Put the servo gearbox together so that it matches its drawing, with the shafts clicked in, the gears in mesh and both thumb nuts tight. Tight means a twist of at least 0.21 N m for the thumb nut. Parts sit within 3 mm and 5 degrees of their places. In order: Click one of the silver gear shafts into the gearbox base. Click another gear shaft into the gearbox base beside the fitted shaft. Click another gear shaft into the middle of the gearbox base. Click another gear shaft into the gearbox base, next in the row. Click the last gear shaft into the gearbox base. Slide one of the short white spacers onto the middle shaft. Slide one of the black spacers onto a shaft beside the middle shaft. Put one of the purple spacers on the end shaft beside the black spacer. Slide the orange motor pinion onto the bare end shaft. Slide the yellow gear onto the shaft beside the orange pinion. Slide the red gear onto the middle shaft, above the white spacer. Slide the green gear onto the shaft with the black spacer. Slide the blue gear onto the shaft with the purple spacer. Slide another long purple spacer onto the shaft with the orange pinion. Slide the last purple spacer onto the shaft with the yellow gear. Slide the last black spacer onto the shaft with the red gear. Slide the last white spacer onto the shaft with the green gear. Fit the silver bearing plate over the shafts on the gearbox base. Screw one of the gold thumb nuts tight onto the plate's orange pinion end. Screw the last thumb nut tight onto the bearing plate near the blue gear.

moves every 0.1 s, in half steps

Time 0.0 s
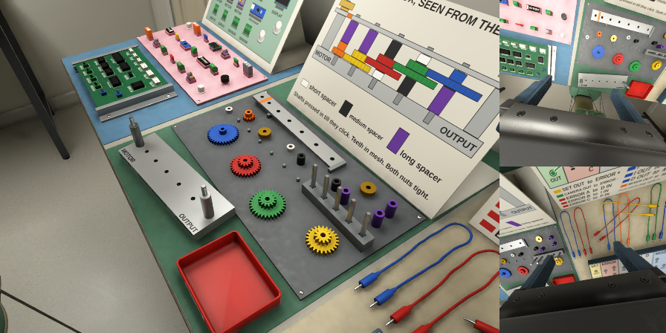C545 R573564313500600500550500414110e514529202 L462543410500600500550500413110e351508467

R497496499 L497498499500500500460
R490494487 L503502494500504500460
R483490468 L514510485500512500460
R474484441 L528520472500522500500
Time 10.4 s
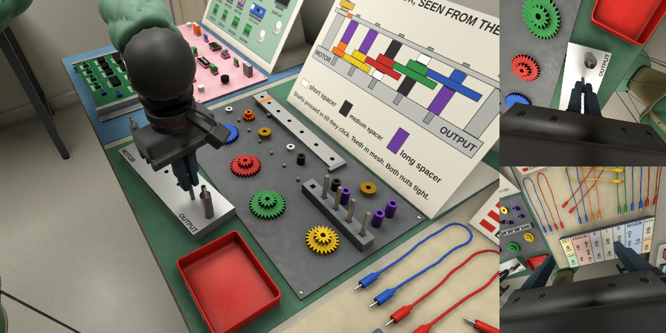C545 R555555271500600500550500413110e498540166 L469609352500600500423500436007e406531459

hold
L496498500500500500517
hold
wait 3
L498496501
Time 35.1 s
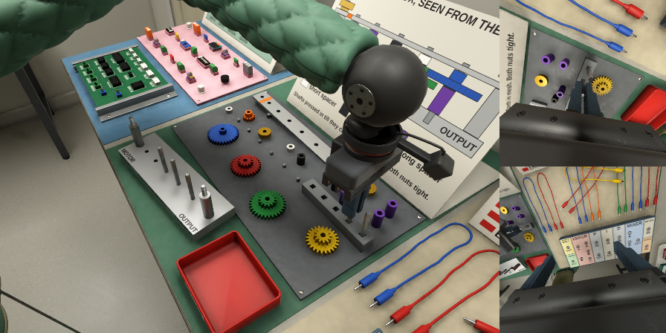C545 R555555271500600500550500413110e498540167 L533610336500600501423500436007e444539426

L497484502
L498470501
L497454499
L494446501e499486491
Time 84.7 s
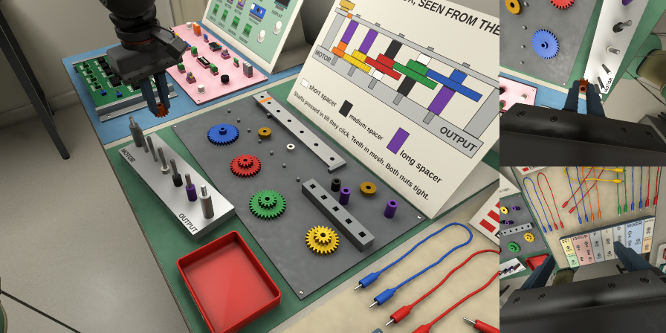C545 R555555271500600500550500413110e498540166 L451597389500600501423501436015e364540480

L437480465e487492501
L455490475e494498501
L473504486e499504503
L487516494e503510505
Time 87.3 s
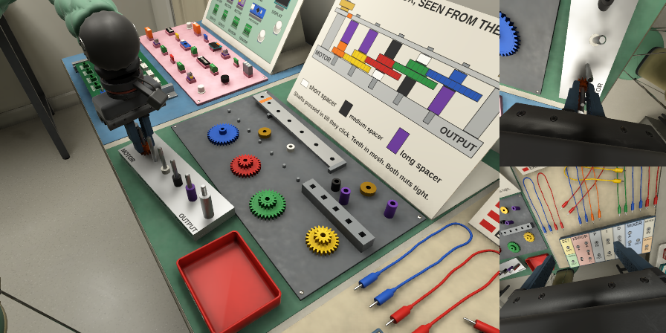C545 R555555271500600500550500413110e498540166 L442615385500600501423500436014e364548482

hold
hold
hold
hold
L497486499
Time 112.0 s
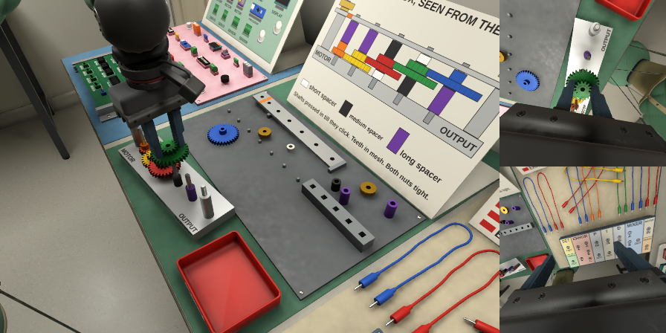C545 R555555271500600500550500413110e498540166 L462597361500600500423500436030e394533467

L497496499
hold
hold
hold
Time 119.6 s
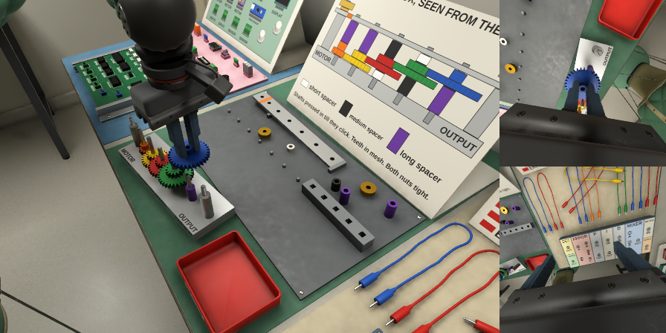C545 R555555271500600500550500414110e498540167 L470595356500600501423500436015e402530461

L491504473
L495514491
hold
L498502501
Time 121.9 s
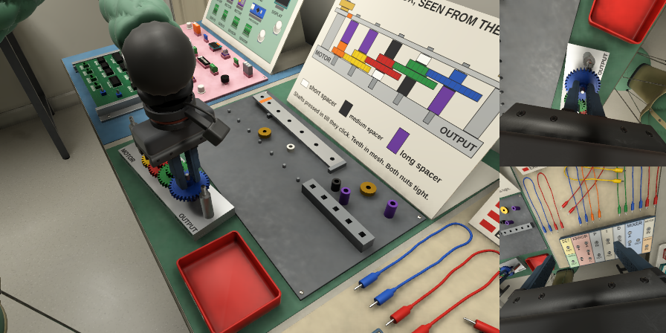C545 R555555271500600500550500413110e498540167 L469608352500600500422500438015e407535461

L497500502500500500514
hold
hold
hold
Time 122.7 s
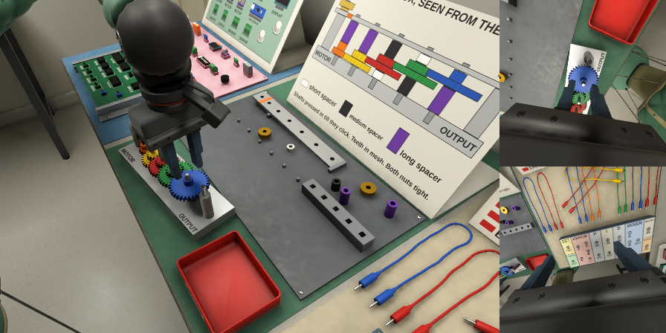C545 R555555271500600500550500413110e498540166 L470601352500600500422500438029e406533460

L542472496e526492478
L568490493
L587502490
L594508491502498499500
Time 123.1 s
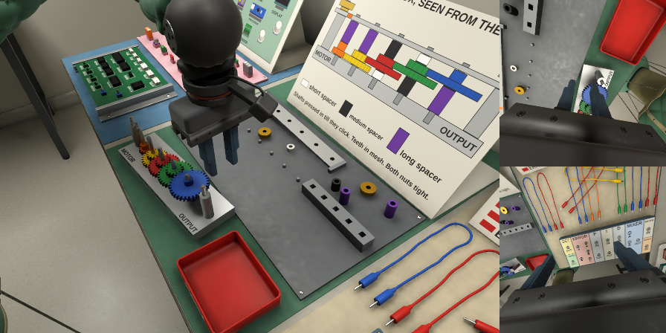C545 R555555271500600500550500413110e498540167 L487598350499600500422500438029e413532455

L596512490e563516458
L593514489e561518457
L594514491e561524454
L597516491e562528452
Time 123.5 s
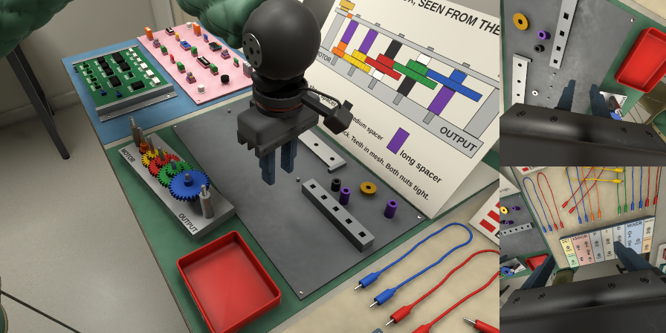C545 R555555271500600500550500414110e498540167 L508602348499600501422500437029e426535446

L596516490499498498500e563528449
L596516490e563530446
L596516490e561530443
L593516489e559530439
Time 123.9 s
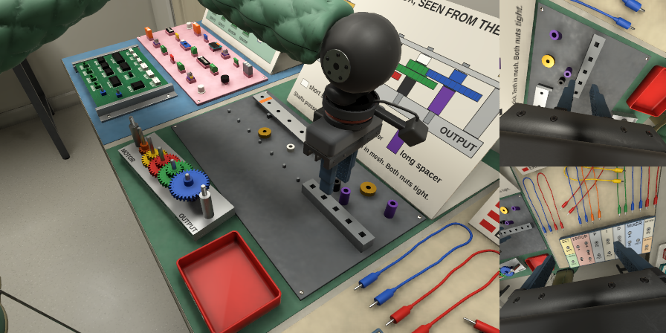C545 R555555271500600500550500413110e498540167 L530606346499600500423499437029e438540435

L593514489
L592514490501498497500
L579512493
L555508495
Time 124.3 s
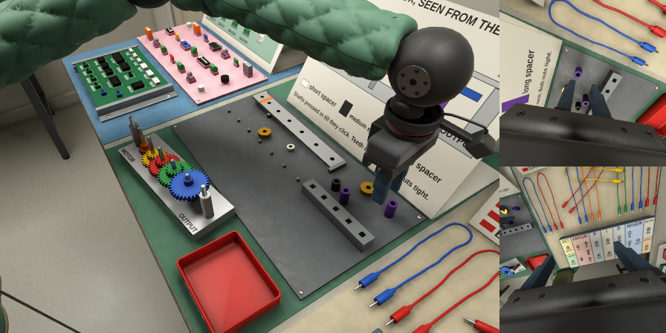C545 R555555271500600500550500414110e498540167 L549610344499600500423499436029e448546423

L531502498e523516468
Le514508480
hold
hold
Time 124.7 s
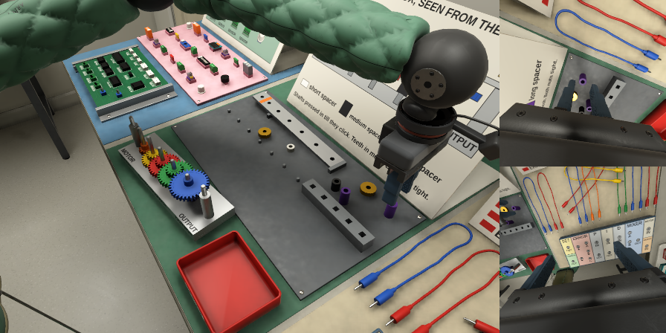C545 R555554271500600500550500414110e498540167 L552610343500600500423500436029e450546420

hold
hold
hold
hold
L497514499
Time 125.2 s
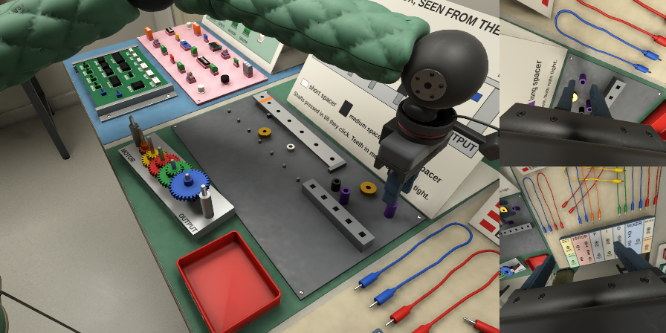C545 R555555271500600500550500413110e498540167 L552610343500600500423500436029e450546420

L497534499
L498540501
L498534501
L497516502
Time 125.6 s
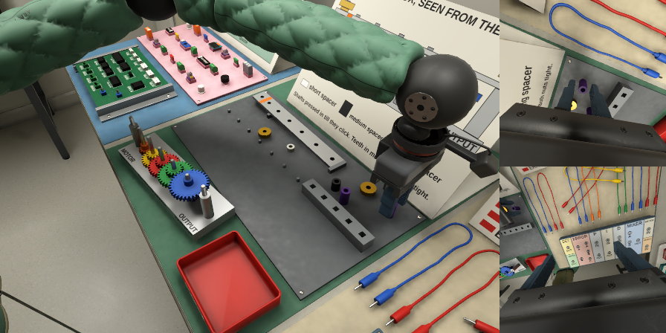C545 R555555271500600500550500413110e498540167 L552618343500600500423500436029e451551420

L496502500
hold
L497496499500500500471
hold
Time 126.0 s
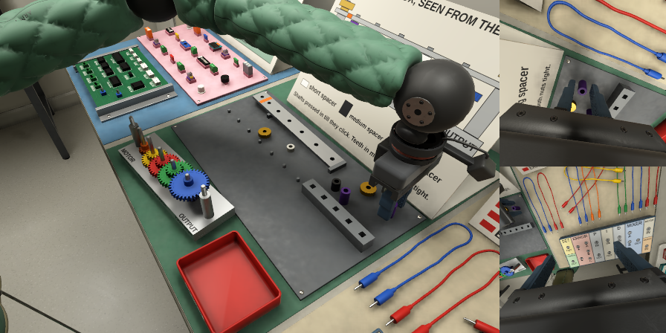C545 R555555271500600500550500414110e498540167 L552619343500600500423500436029e451551420

hold
hold
hold
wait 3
L498480501e506498487
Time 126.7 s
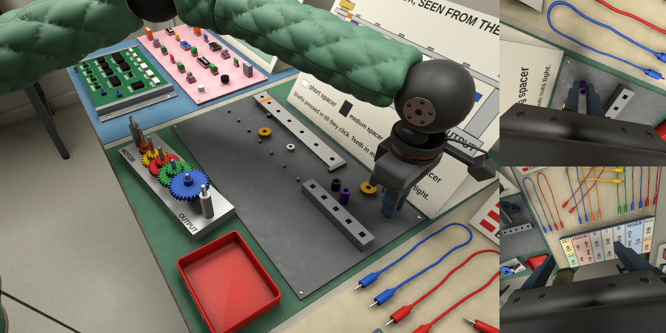C545 R555555271500600500550500413110e498540167 L552619343500600500423500436014e452551420

L495462503e505490488
L482456506e496488500
L467460510e490486511
L442468523e474486534
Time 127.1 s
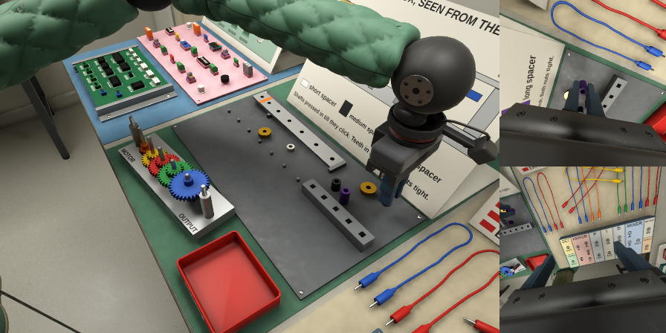C545 R555555271500600500550500414110e498540167 L549611344500600501423500436014e449546423

L419476532e462490553
L408480536e453494562
L403482536e451494562
L403484536e449492558
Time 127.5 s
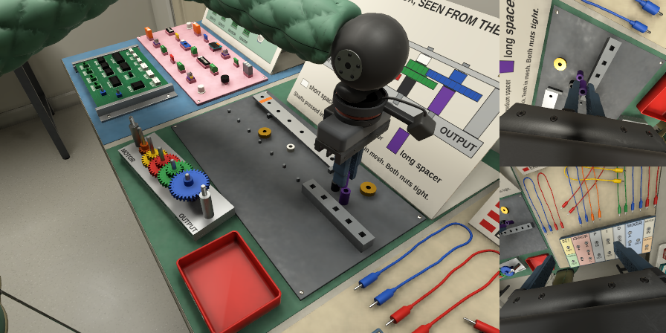C545 R555554272500600500550500413110e498540167 L530607352501600500423501436014e437541437

L402484535e447492555
L404484534e445496553
L403484536e443496552
L403482536e438496553
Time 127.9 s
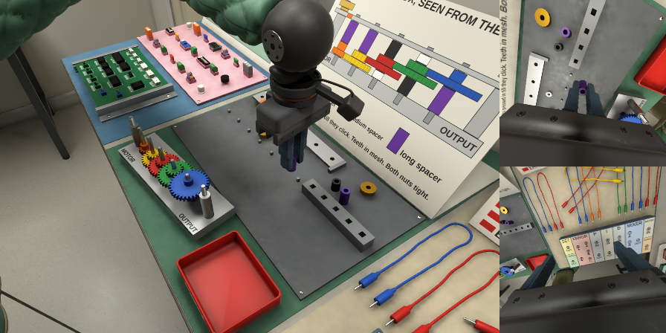C545 R555555271500600500550500413110e498540166 L510604359501600500423501436014e422538450

L403484536e438496548
L403484536e435500548
L403482536e432500547
L405484535e433504544
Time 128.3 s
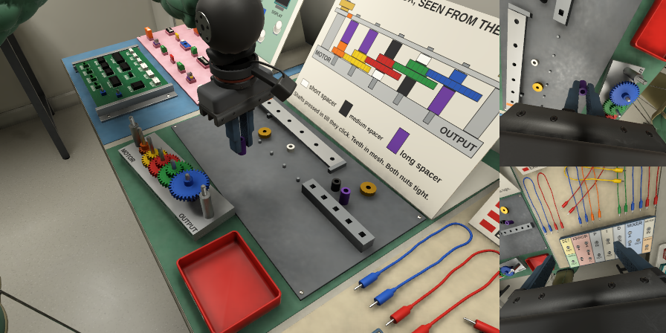C545 R555555271500600500550500413110e498540166 L489601367501600500423501436014e405536462

L405484535e429502542
L405484535e426502539
L403484536e421506540
L403484536e420510538
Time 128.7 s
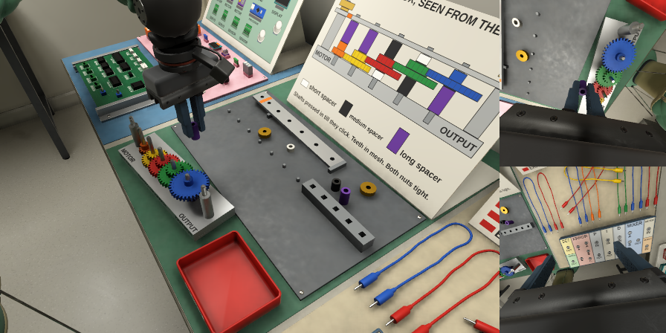C545 R555555271500600500550500413110e498540166 L468598375501600500423501436014e387536471

L405484535e418510534
L406484534e417514533
L413486533e420516529
L432488526e437510519
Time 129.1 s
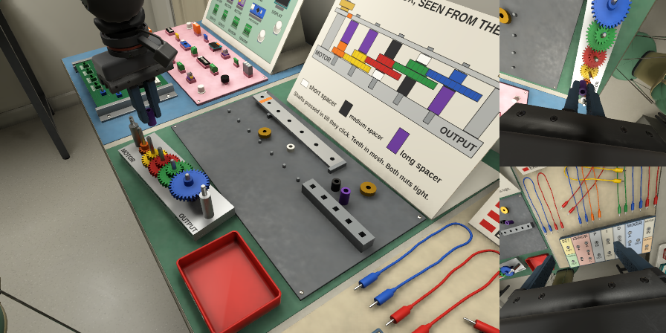C545 R555555271500600500550500413110e498540166 L448595382501600500423501436014e367537479

L455492518
L476494510
hold
hold
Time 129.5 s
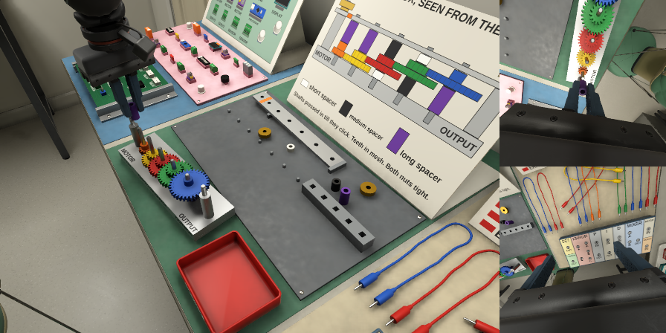C545 R555555271500600500550500413110e498540166 L442594385500600500423500436014e361538480

hold
hold
hold
hold
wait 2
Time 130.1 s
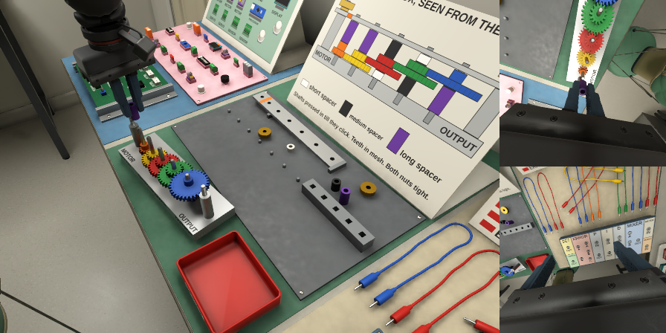C545 R555555271500600500550500414110e498540167 L442594385500600500423500436014e360538480

L497512499
L497524499
L497524499
L497518499
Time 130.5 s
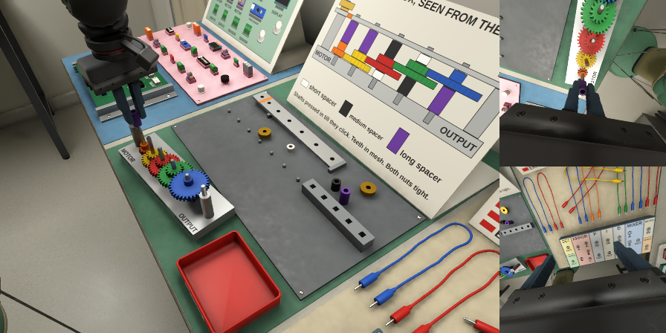C545 R555555271500600500550500413110e498540167 L442598384500600500423500436014e361540481

L498518501
L498522501
L496532500e509516504
L496540500e511518503
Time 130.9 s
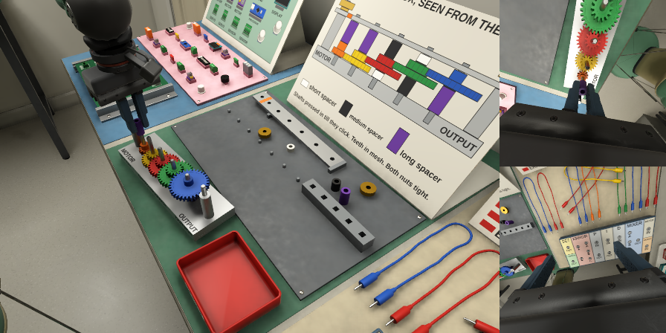C545 R555555271500600500550500413110e498540166 L442604384500600500423500436014e362543481

L498532501e511518503
L498522501e509516504
Le507506500
hold
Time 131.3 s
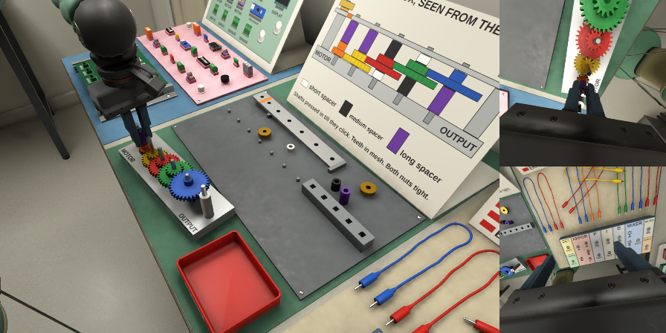C545 R555555271500600500550500413110e498540166 L442610384500600500423500436014e363545482

L497500499
hold
L498498501500500500514
hold
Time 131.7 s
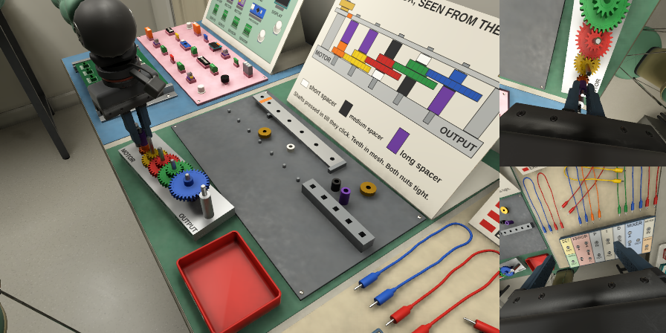C545 R555555271500600500550500413110e498540166 L442610384500600501423500436022e363545482

hold
hold
L496496500
L496486500
L497474499
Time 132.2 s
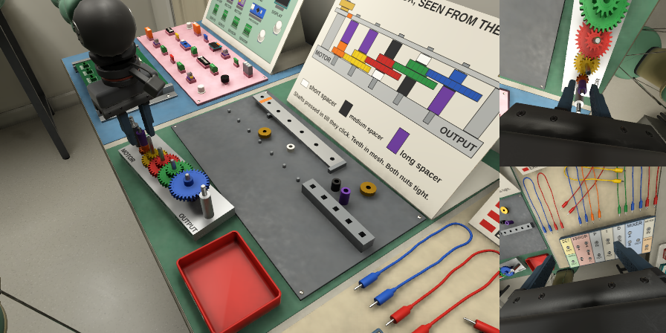C545 R555555271500600500550500413110e498540166 L442609384500600501423500436028e363544482

L498458501
L498448501
L503452498499502498500
L511466496500506500500
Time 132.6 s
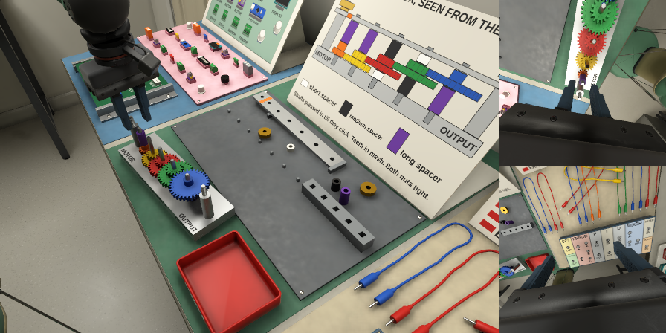C545 R555555271500600500550500413110e498540166 L443599384500600500423500436028e362541481

L523484491500508500500
L536496486500512500500e545494490
L552506481500520500500e563498484
L564508478500530500500e575504481
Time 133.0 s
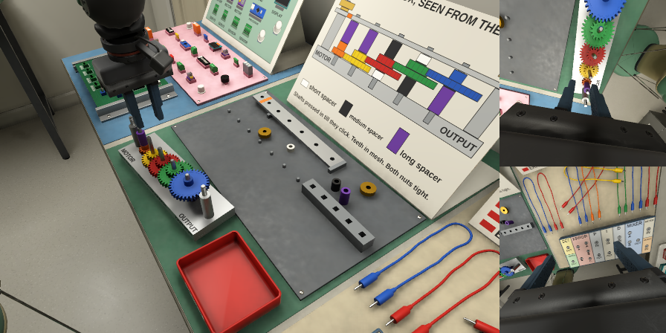C545 R555555271500600500550500413110e498540166 L451598381500600500417500445028e371539478

L573508473500534500500e586510477
L579508469499534498500e587512474
L581512468499534498500e588514469
L582510470501536497500e586516468
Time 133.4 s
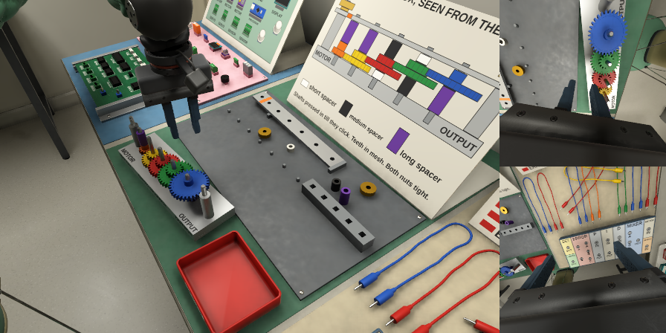C545 R555555271500600500550500414110e498540166 L469601375499600500405499468028e389540472

L584510469501536497500e587516462
L582510470499534498500e585518459
L584510469500534500500e584518457
L582510470499536498500
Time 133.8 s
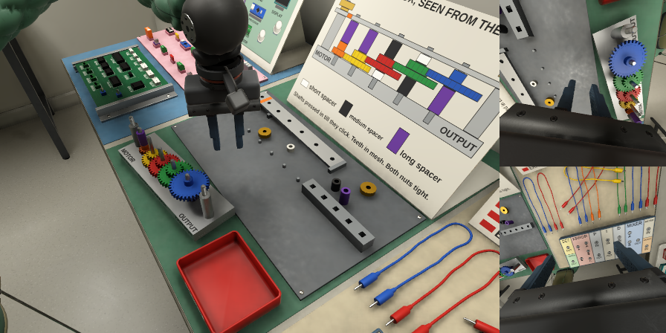C545 R555555271500600500550500413110e498540166 L488603368499600500400499494028e406542464

L580510471501534497500
L583510472501534497500
L584508469499534498500e573520450
L582508470499536498500
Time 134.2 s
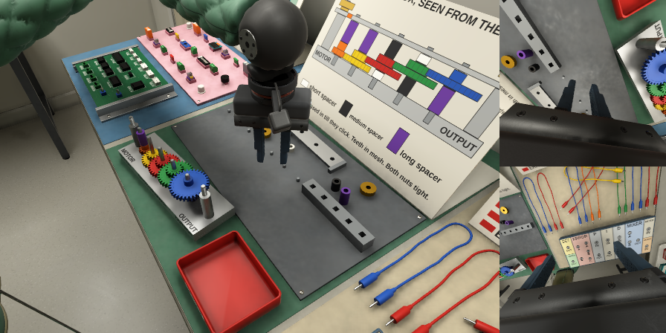C545 R555555271500600500550500413110e498540166 L506606361499600500402499521028e421546454

L582508470501536497500
L582508470501534497500
L580508471499532498500e565524441
L574508475499532498500e559520442
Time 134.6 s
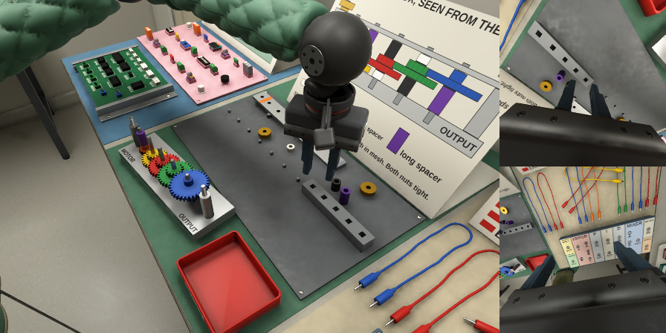C545 R555555271500600500550500413110e498540166 L525609354499600500411500546028e435550443

L556506481501524497500
L538502487501516497500
L518498494499508498500
hold
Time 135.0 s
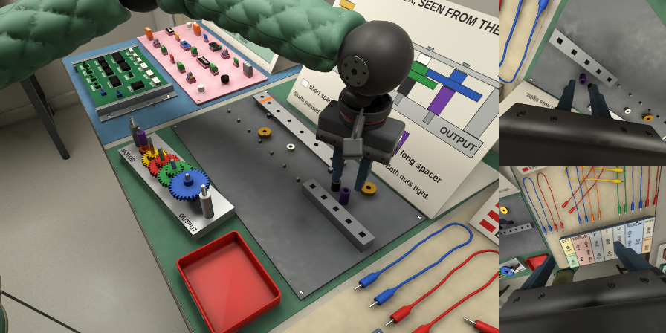C545 R555555271500600500550500414110e498540167 L535610351500600500418500558028e441553437

hold
L496496500502500499500
hold
hold
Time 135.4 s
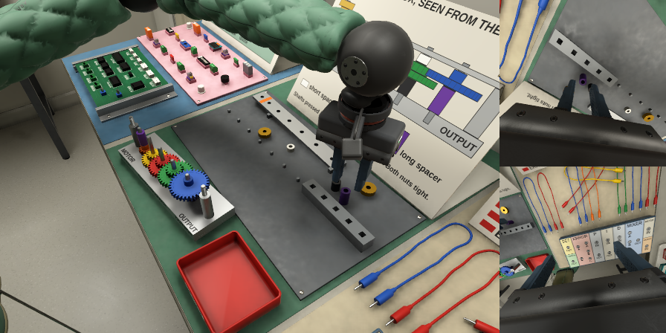C545 R555555271500600500550500413110e498540166 L535610351500600500418500558028e441552436

L498498501
hold
hold
hold
L497516502
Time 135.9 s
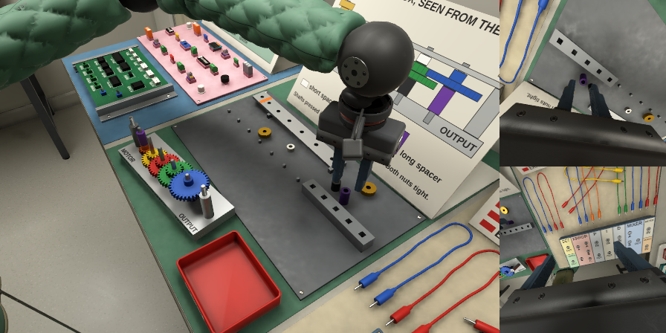C545 R555555271500600500550500413110e498540166 L535611351500600500418500558028e441552436

L497534502
L497538502
L498532501e510524494
L498518501e509516492
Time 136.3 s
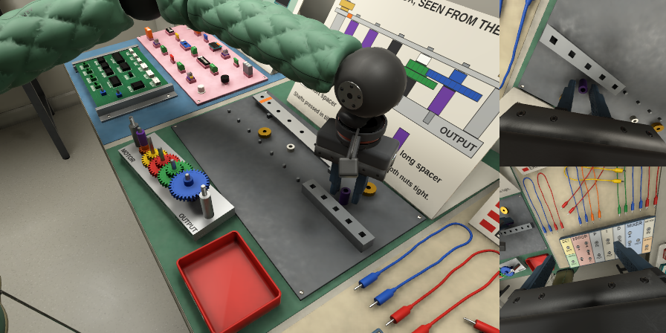C545 R555555271500600500550500413110e498540167 L535618351500600500418500558028e441557437

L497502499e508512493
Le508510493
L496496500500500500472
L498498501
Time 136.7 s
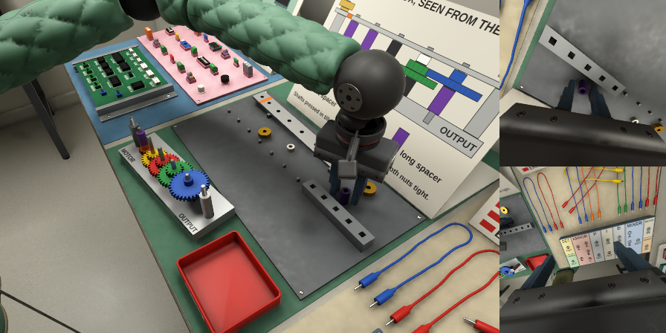C545 R555555271500600500550500413110e498540166 L535619351500600500418500558020e441557437

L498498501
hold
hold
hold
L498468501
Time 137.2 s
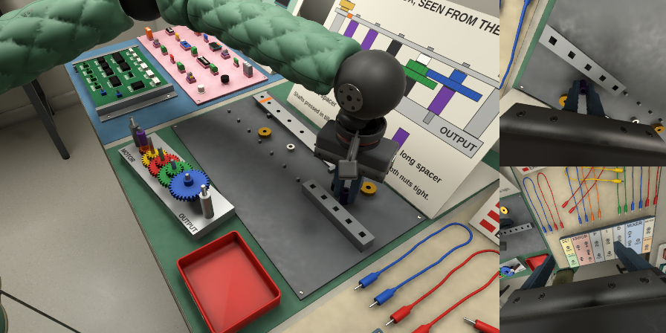C545 R555555271500600500550500413110e498540166 L535619351500600500418500558015e441557437

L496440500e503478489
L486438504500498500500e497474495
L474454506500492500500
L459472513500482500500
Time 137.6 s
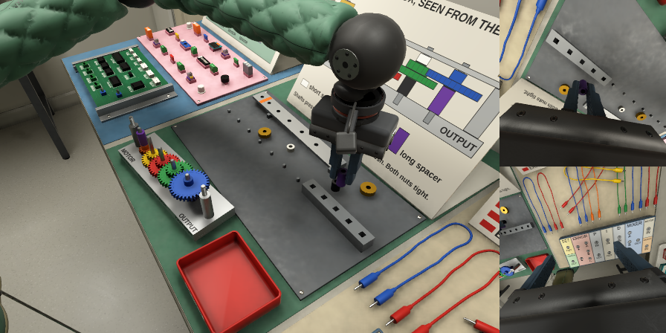C545 R555555271500600500550500414110e498540167 L531607352500600500416500554016e439551438

L441484519500474500500
L426486525498468501500
L419484525498466501500e455488543
L413484526500464500500e453482539
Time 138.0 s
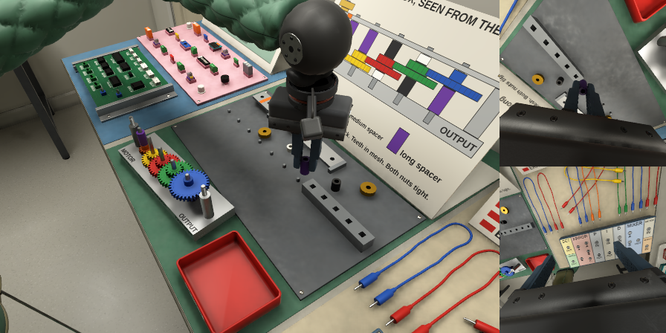C545 R555555272500600500550500413110e498540167 L515605357501600500405501532015e429547448

L415484525500464500500e452488540
L415484525499464503500e451488538
L415484525499464503500
L415486525501464502500
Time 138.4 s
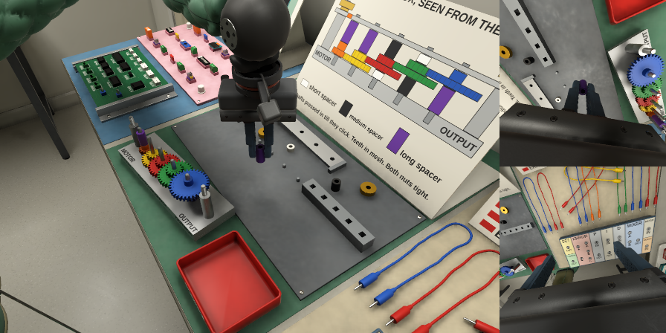C545 R555555271500600500550500413110e498540166 L499602362500600500400500508015e416543457

L415484525500464500500
L413484526498464501500e441488535
L413484526499464503500e441484530
L415484525501464502500
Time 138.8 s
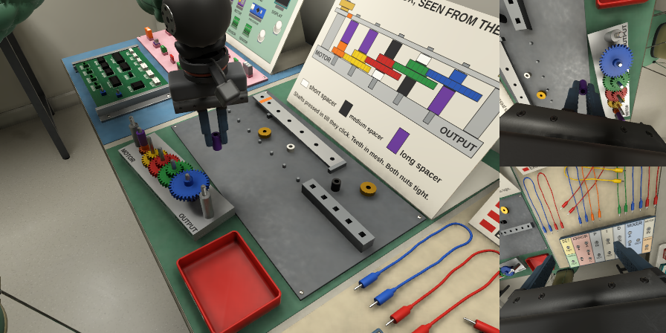C545 R555555271500600500550500414110e498540166 L478599368500600500403500477015e401539466

L415484525500464500500
L416484527498462501500
L414484528498462501500e430492527
L418484526501466502500e431488525
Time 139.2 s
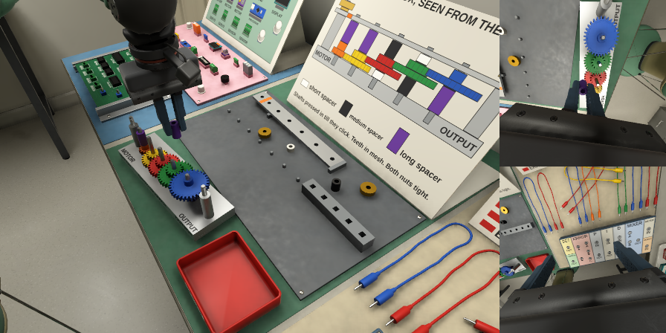C545 R555555272500600500550500414110e498540166 L460596374501600500413500451015e385536473

L418486523501466502500
L437490519500474500500
L457492514500482500500
L479494508
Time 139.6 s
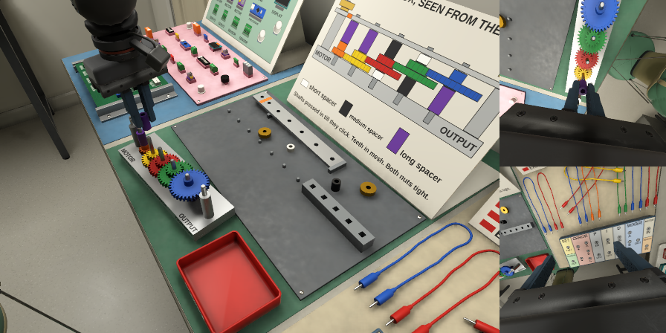C545 R555555271500600500550500413110e498540166 L448594377500600500423501436015e372535477

hold
hold
L497498499
hold
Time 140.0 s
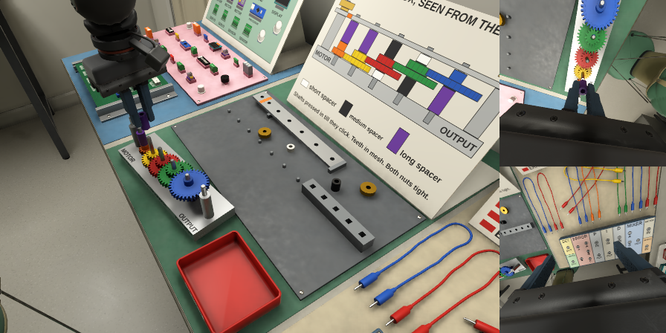C545 R555555271500600500550500413110e498540166 L448594377500600501423500436015e371535477

hold
hold
hold
hold
hold
L498498501
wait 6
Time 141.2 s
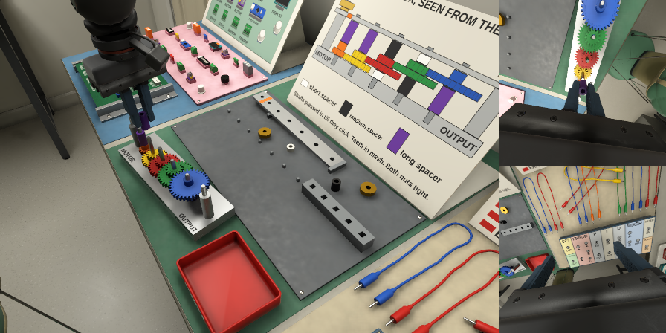C545 R555555271500600500550500413110e498540166 L448594377500600501423500436015e371535477

L497510502
L497522502
L497522502
L496514500
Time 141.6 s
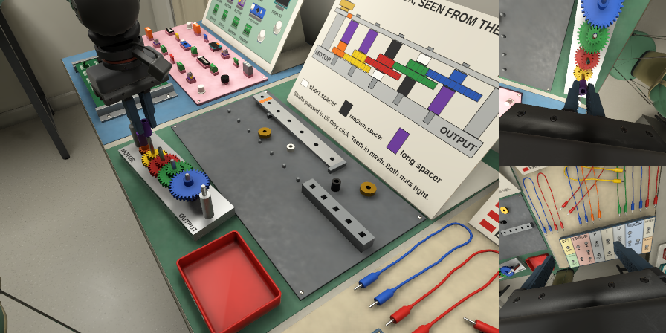C545 R555555271500600500550500413110e498540166 L448599378500600501423500436015e372537477

L496512500
L497510499
L498506501e506502499
hold
